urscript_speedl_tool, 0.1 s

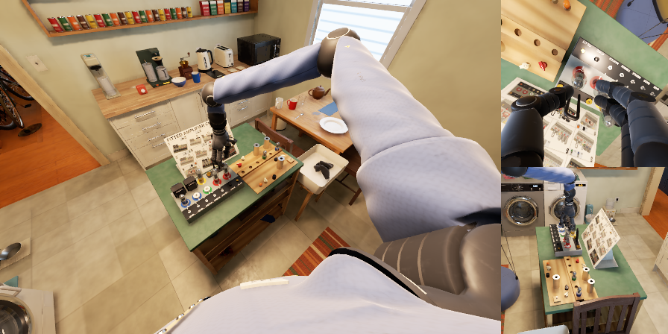R -141 662 628, -1 100 -3, -40 -3 -92, 37, tips 0 -30 176, 15 29 178, -15 29 178. Base. Head -17 49. Camera 1730, 1 76 65, 100 -1 0

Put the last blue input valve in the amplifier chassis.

speedl(in_tool([0.110, -0.246, -0.003, 0.01, -0.02, 0.15]), a=5)
rq_move(193)
set_thumb([0.000, 0.000, 0.000])
set_index([0.000, 0.000, 0.000])
set_middle([0.000, 0.000, 0.000])
set_base([0.000, 0.000, 0.00])
set_head([0.00, 0.00])
